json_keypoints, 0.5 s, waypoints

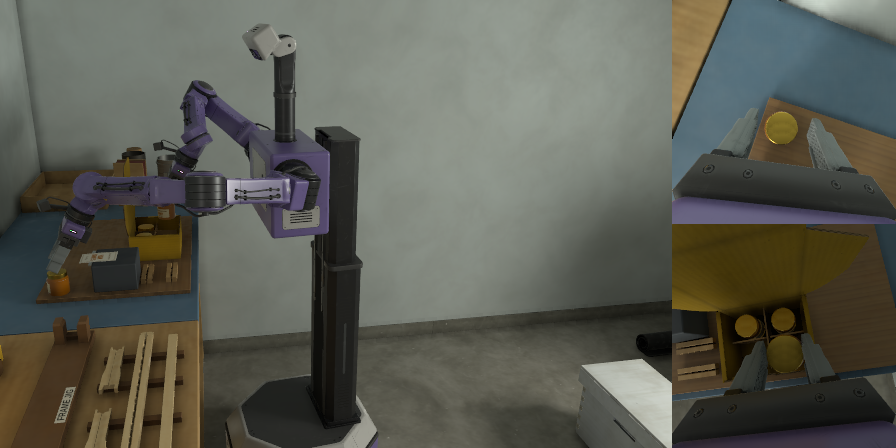R 401 -109 162, 51 -5 -86, -10 -100 0, 45. L 690 167 99, 52 3 -86, 5 -100 0, 66. Base. Camera 463 1765 741, -29 -89 -34, -95 30 2
{"right": {"points": [340.0, -102.6, 265.4, 403.7, -76.1, 162.0, 397.5, -141.2, 162.1]}, "left": {"points": [628.3, 163.4, 201.7, 692.5, 123.8, 99.0, 688.2, 209.4, 99.1]}, "base": [0.0, 0.0, 0.000]}

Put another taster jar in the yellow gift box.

{"right": {"points": [339.4, -102.7, 223.6, 403.3, -80.4, 120.7, 397.9, -135.7, 120.4]}, "left": {"points": [629.4, 163.1, 190.4, 693.8, 123.4, 87.8, 689.5, 209.0, 87.8]}}
